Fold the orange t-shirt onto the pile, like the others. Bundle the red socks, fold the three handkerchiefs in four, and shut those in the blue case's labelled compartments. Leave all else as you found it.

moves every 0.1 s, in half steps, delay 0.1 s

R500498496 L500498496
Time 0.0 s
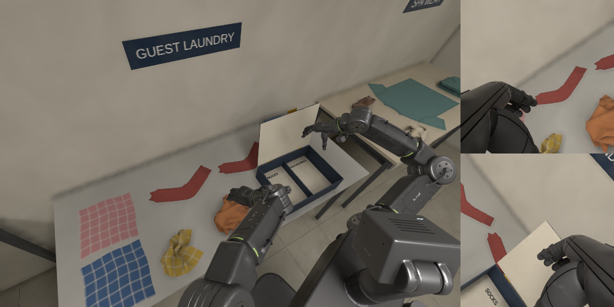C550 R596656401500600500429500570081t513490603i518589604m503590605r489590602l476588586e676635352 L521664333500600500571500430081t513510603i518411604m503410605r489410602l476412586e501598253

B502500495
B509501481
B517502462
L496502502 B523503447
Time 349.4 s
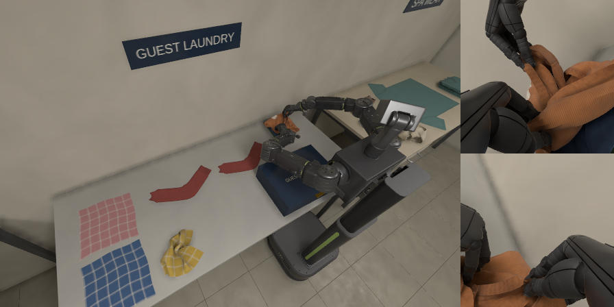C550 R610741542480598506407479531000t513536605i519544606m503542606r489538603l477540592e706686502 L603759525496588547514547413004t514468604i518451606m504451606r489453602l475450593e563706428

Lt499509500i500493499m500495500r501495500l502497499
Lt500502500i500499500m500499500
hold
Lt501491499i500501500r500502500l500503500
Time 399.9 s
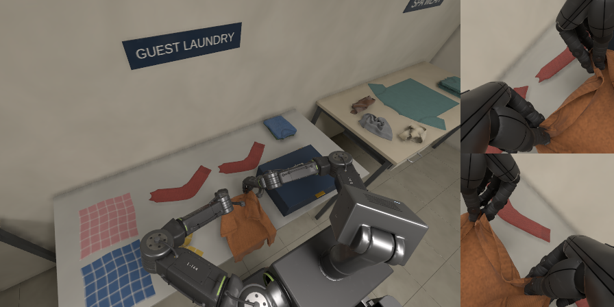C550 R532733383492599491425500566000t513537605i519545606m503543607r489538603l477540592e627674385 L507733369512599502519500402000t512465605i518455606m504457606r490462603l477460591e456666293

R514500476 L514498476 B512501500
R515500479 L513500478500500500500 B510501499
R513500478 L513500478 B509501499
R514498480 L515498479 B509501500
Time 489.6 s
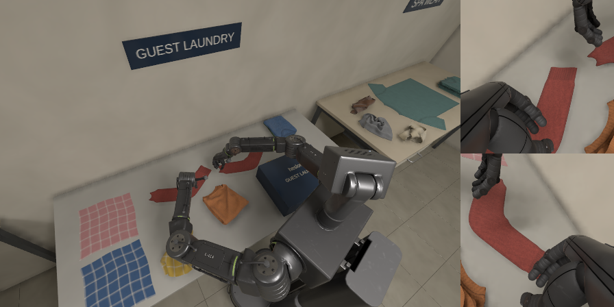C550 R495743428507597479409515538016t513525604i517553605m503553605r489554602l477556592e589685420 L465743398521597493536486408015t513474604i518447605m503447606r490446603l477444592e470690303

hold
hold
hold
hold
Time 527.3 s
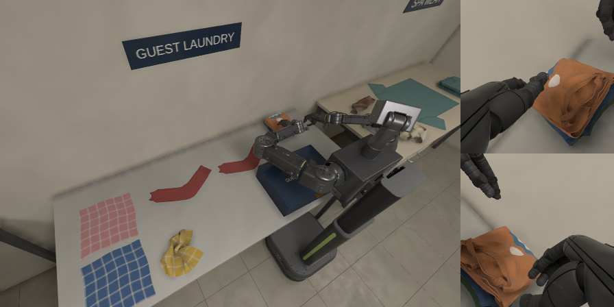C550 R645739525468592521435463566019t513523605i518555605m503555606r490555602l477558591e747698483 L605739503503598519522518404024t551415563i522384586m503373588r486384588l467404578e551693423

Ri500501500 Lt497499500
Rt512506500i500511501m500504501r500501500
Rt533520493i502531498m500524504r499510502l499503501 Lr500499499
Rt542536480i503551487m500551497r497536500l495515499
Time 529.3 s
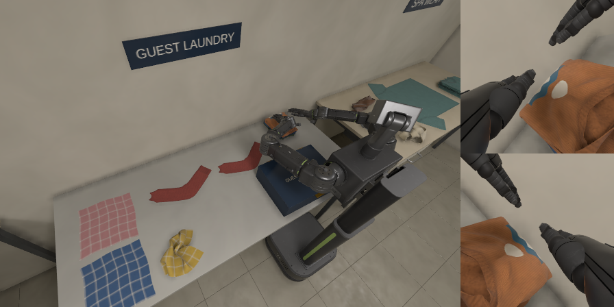C550 R631748544474595516430469565025t546587562i523620582m504629586r485622582l467603572e728702493 L600749527501598522518522404025t547413562i523380582m503371585r485378582l466397571e562697432

R454534556500496493500e416500521 L481536568507504504500
R462538545499498495500l499501498e425506514 L483540557
R474540533 L489542540
R483540518 L493542524503500502500
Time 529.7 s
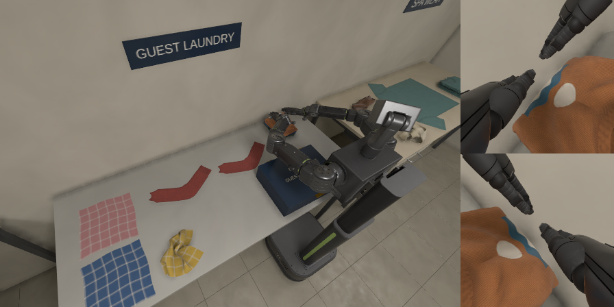C550 R622756555478597514427474564025t546587562i523620582m504629586r485622582l467604571e711702498 L596757541500597525515524404025t547413562i523380582m503371585r485378582l466397571e574702439

R491528508l500501499 L497528510
Rl500501499
hold
Rl500501499 L499498497
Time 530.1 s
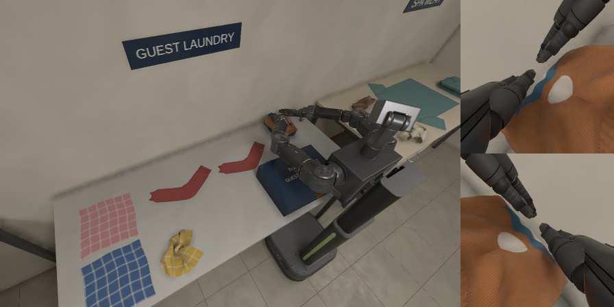C550 R621761558478597514428474564025t546587562i523620582m504629586r485622582l466603572e708704498 L595761543499597525515525404025t547413562i523380582m503371585r485378582l466397571e577704440

R500498496
hold
R500500496
R499504497 L500504496
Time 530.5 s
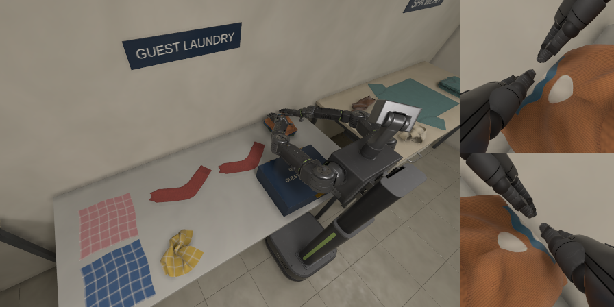C550 R621761558478597514428474564025t546587562i523620582m504629586r485622582l466604571e708704498 L595761543499597526515526405025t547413562i523380582m503371585r485378582l466397571e578705440

R499510497 L500510496
R500518496 L500518496
R499524495 L500524496
R499528495 L499528495
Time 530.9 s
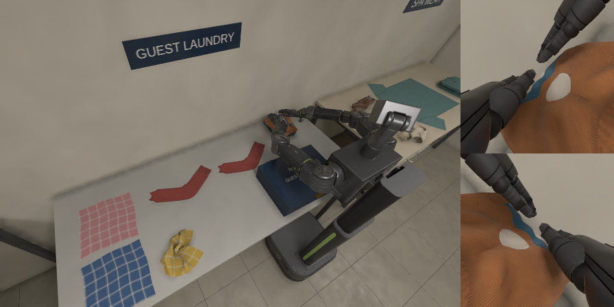C550 R621763558478597514428474564025t546587562i523620582m504629586r485622582l466604571e708705497 L595763543499597526515526405025t547413562i523380582m503371585r485378582l466397571e578706440

R499528497 L499528495
R500528496 L498528496
R500528496 L500528496
R500524496 L500524496
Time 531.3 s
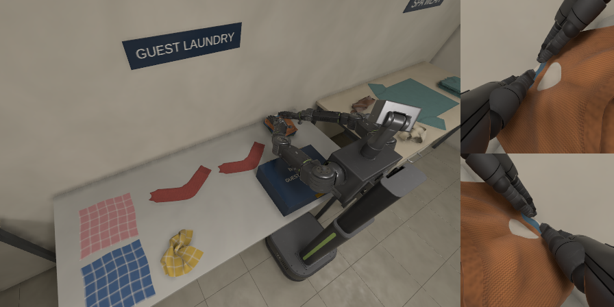C550 R621768558478597514428474564025t546587562i523620582m504629586r485622582l466604571e706708497 L595768543499597526515526405025t547413562i523380582m503371585r485378582l466397571e581709440

R499518497 L500518496
L500510496
hold
hold
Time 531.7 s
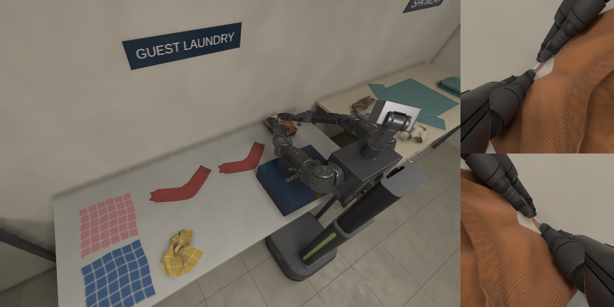C550 R621772558478596514428474564025t546587562i523620582m504629585r485623581l466604571e705710496 L595772543499597526515526405025t547413562i523380581m503371585r485378582l466397571e584711440

R500500496
Rr500498502
Rm500499501
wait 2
Rm500499501r500498502
R500492496 L500490496
R500478496m500498501 L500478496
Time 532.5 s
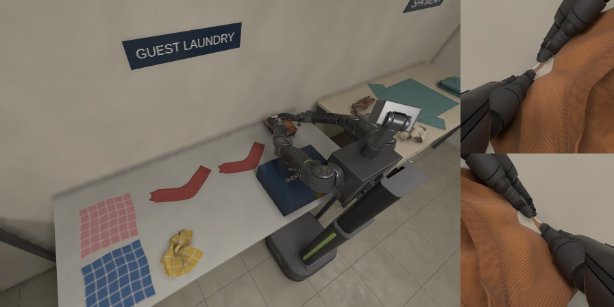C550 R621772558478596514428474564025t546587562i523620582m504629585r485622581l466604571e705710496 L595772543499597526515526405025t547413562i523380581m503371585r485378582l466397571e584711440

R499466495r500498502 L500466496
R499458495m500499500 L500458496
R499464495m500501499r500501500 L499464495
R499476497m500501500 L500476496
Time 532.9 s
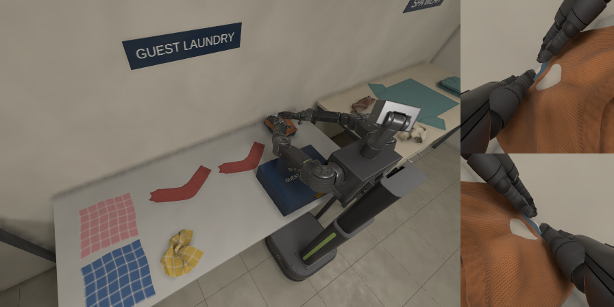C550 R621766558478597514428474564024t546587562i523620582m504627586r485621583l466604571e707707497 L595766543499597526515526405025t547413562i523380581m503371585r485378582l466397571e580708440

Rr500501499
R499496497m500501500r500500499
Rr500501498
Rr500502497
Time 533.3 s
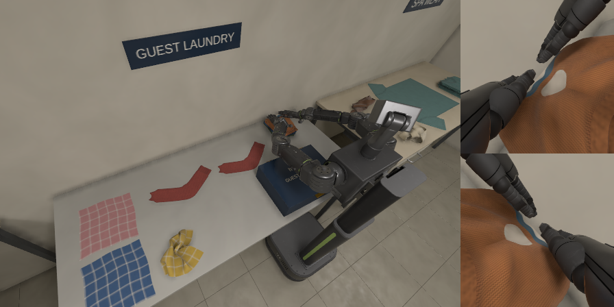C550 R621765558478597514428474564025t546587562i523620582m504629585r485620584l466604571e707707497 L595765543499597526515526405025t547413562i523380581m503371585r485378582l466397571e580707440

Rr500502497
hold
R499498495 L499498495
hold
Rr500502497
hold
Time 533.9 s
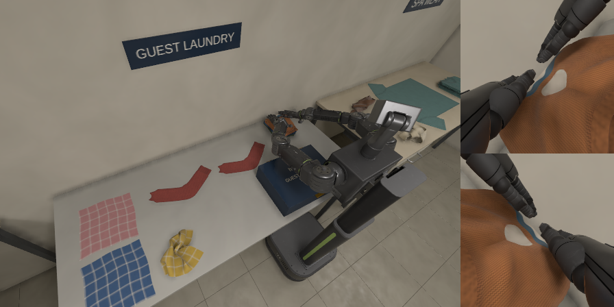C550 R621765557478597514428474564025t546587562i523620582m504629586r486620585l466604571e708707497 L595765543499597526515526405025t547413562i523380581m503371585r485378582l466397571e579707440

hold
R503476495 L500476493
R504454493 L498454487
R509438492500498500500e522464506 L491436476
R515436486 L484434463
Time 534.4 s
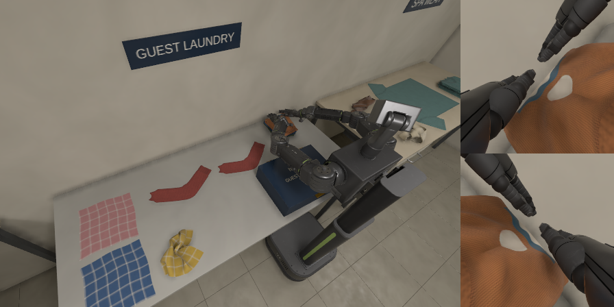C550 R621759557478596514428474564025t546587562i523620582m504629586r486619585l466604571e710704497 L595759542499597526515526405025t547413562i523380581m503371585r485378582l466397571e575705438

R525442480499496497500 L477440445497502498500
R534450478498494496500 L469446429494502499500
R540458475499492495500 L463454416491504499500
R545464471499492495500 L459460407491502499500
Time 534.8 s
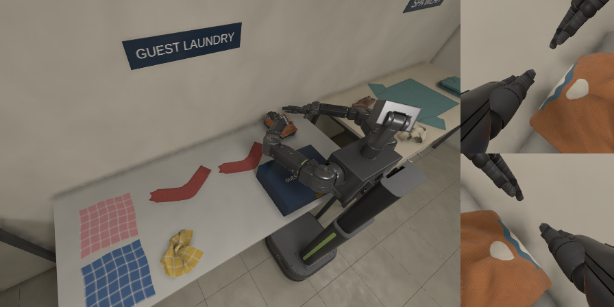C550 R626751554479597513426475562025t546587562i523620582m504629586r486619585l466604571e715699498 L591750533499597525515525404025t547413562i523380581m503371585r485378582l466397571e564701433

R548466470499492495500 L457464403491502499500
R548468470496494495500 L456464400491502499500
R548468470496494495500 L456464400491504499500
R548468470498492496500 L456464400491504499500
